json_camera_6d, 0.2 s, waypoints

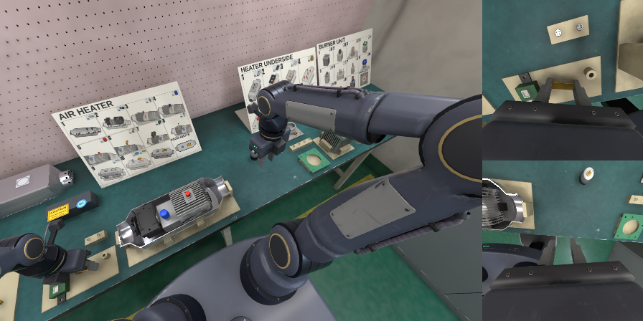R 79 -1 598, 0 60 80, 78 -50 37, 30. L -466 324 569, 0 59 80, 98 -14 11, 40. Base. Head -29 53. Camera 672, 0 -60 -80
{"right": {"position": [0.079, -0.001, 0.598], "rotation": [-0.623, -0.628, 0.466, 0.782, -0.500, 0.372], "gripper": 0.030}, "left": {"position": [-0.466, 0.324, 0.569], "rotation": [-0.176, -0.792, 0.585, 0.984, -0.140, 0.107], "gripper": 0.040}, "base": [0.000, 0.000, 0.000], "head": [-0.507, 0.930]}

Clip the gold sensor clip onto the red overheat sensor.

{"right": {"position": [0.079, -0.001, 0.598], "rotation": [-0.623, -0.629, 0.465, 0.782, -0.500, 0.373], "gripper": 0.030}, "left": {"position": [-0.465, 0.311, 0.553], "rotation": [-0.159, -0.793, 0.588, 0.987, -0.127, 0.096], "gripper": 0.030}, "base": [0.000, 0.000, 0.000], "head": [-0.507, 0.930]}
